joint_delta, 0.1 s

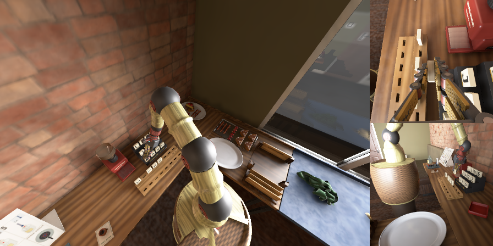R joints 3 35 26 95 48 49 33, 547 128 162, -16 57 -80, 97 25 -1, 13. Torso joints 417. Base. Camera 44 145 1045, 52 -39 -76, -60 -80 0

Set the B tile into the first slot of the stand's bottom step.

R501530485459488513521487 B500500500
